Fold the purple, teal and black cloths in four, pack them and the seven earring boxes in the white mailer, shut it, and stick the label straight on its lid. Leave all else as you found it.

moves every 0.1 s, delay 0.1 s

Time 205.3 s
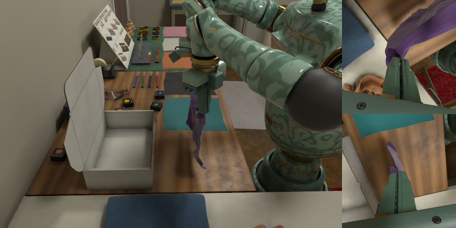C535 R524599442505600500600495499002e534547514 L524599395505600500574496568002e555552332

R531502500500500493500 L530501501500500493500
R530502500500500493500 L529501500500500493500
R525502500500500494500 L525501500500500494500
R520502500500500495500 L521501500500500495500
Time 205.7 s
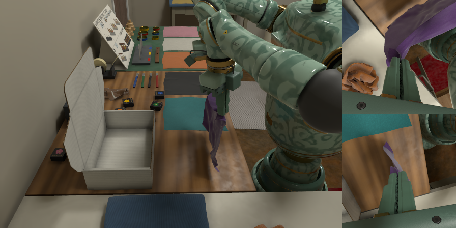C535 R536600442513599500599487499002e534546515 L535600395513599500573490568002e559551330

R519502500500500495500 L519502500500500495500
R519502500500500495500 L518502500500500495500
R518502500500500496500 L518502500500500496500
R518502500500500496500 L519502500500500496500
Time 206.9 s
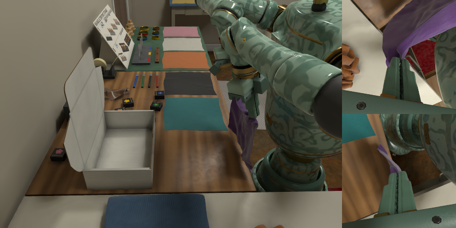C535 R557603442529596500596471499002e534548514 L556602395529596500571478568002e563551326

R500507500 L500507500
R499513500 L500513500
R499515500 L500515500
R499515500 L499515500
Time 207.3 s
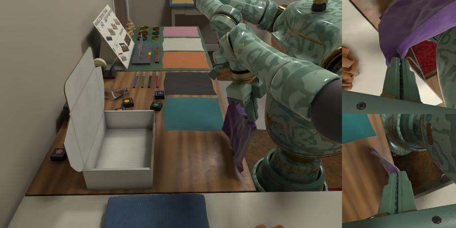C535 R556607442529596500596471499002e533550514 L556606395530596500571478568002e562553326

R496515500 L496515500
R491516501 L492516500
R489516501 L489516500
R490514500 L490514500
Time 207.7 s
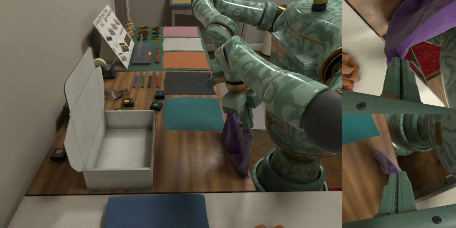C535 R554614442530596500596470499002e532555514 L554613395530595500570478568002e560557326

R495508500 L495508500
hold
hold
hold
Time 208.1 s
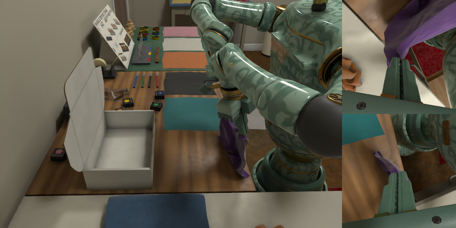C535 R552617442529596500596471499002e531558514 L551616395530595500570478568002e559560327

hold
R495507500 L496506501
R491514500 L491514501
R486518501e498518500 L485518500
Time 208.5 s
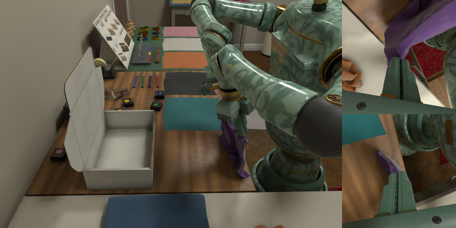C535 R550619442529596500596471499002e531559514 L550618395530596500571478567002e559560327

R483519501 L483519499
R482520500 L482521500
R482520500500500500500 L482521500
R482520501 L482520500
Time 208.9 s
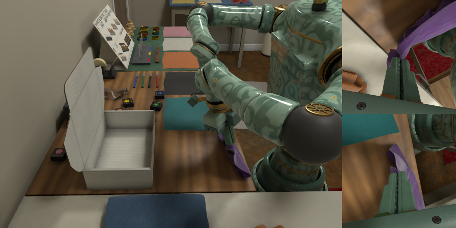C535 R543628442530595500595470499002e530567515 L542627395530595500570478568002e555565329

R482520500 L482520500
R483518500500500501500 L483518500500500501500
R484517500500500502500 L484517500500500502500
R484516500500500502500 L484516500500500503500
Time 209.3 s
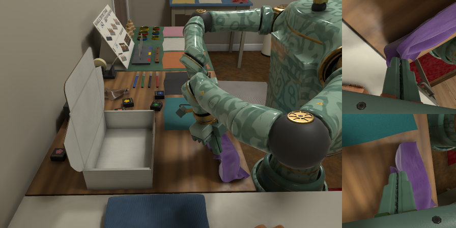C535 R534637442529596500596471499002e530573514 L534636395530595500570478568002e552571332

R484516500500500502500 L484516500
R484517501500500502500 L484516500500500502500
R484517501500500502500 L484516500500500502500
R484516500500500502500 L484516500500500502500
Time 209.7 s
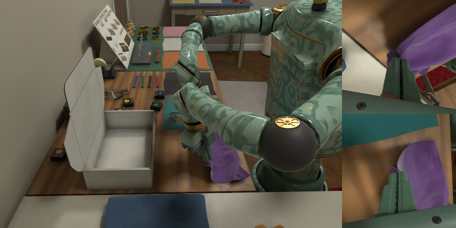C535 R527644442527596500596473500002e530579512 L527643395527596500571480568002e550575335

R484515500500500502500 L483516500500500503500
R483514500500500504500 L483514500500500505500
R482512500500501506500 L482512500500500506500
R482511500500501507500 L482511500500500507500
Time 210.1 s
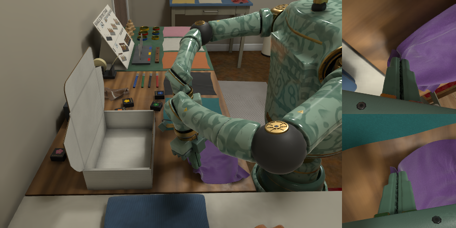C535 R519651442523597500597477500002e531583510 L519650395522597500572484568002e548580338

R482511500500500507500 L482511500500500507500
R481511500500500507500 L482512500500500507500
R482511500500500507500 L482511501500500507500
R486508501500500506500 L486508500500500506500
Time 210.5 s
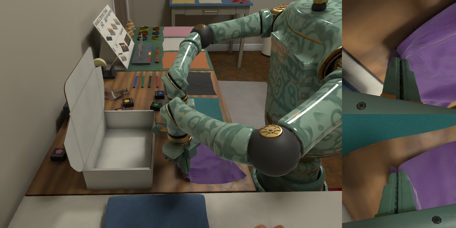C535 R511656442513599500599487499002e531586508 L511656395513599500573491568002e547583340

R490505501500500505500 L489505500500500506500
R491503500500500505500 L491503500500500505500
R491503500500500505500 L492503500500500504500
R491504500500500505500 L491504500500500505500
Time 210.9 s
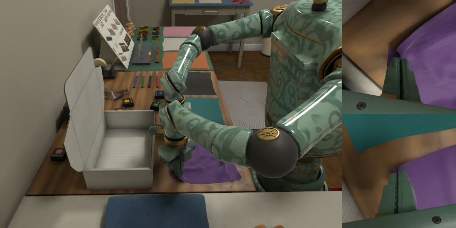C535 R506659442505600500600495499002e532588507 L506658395505600500574496568002e547586341

R492503500500500504500 L492503501500500505500
R495501500500500503500 L495501500
hold
hold
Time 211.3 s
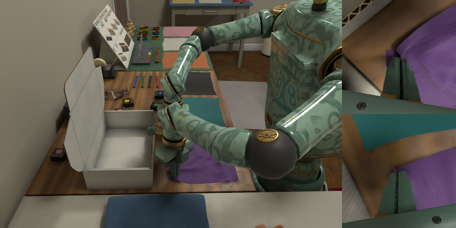C535 R503660443500600500600500499002e532588507 L503659395500600500574500568002e547587341

R501500500
hold
hold
hold
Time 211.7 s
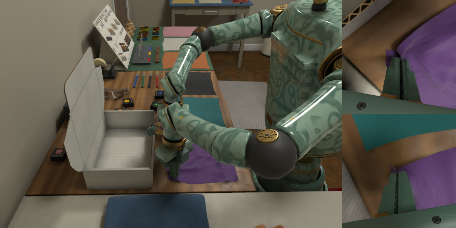C535 R503660443500600500600500499002e532588507 L503659395500600500574500568002e547587341

R500502500 L501502500
R500504500 L501505500
R501505500 L500506500
R501505500500500500510 L500504500500500500507
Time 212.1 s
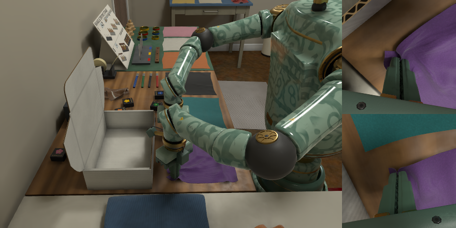C535 R503661442500600500600500499002e532589507 L503661395500600500574500568002e547587341

R500503500500500500507 L500503500
R499502500 L500502499500500500508
R498502500500500500504
R498502500500500500511 L499502499500500500508
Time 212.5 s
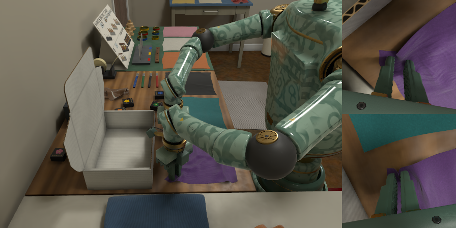C535 R503662442500600500600500499007e532590506 L503661395500600500574500568015e547588341

R498502501 L499502498
R498502501500500500506 L499502498500500500507
R497502500
R498502500500500500507 L499502499500500499508
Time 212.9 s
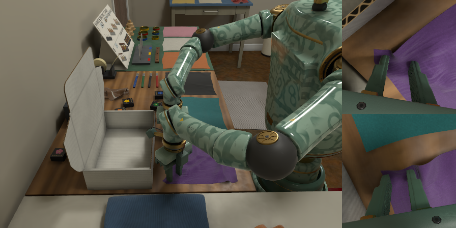C535 R502662442500600500600500499024e532590506 L502661395500600500574500567030e547588341

R498502501 L499502498
R498501501 L499501498
R500494500 L501495499
R501486500 L502487499
